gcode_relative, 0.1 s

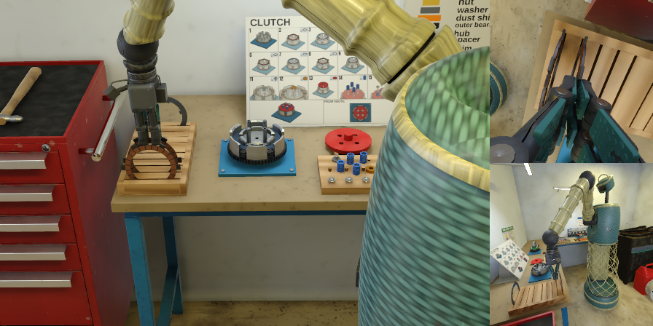R 780 -501 133, -1 0 -100, 32 -95 0, 3. Base. Camera 103 688 895, 30 -80 -53, -94 -34 -3

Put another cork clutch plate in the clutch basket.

G91 G1 X-0.1 Y0.1 Z1.2 A0.0 B0.0 C0.0 S0.0
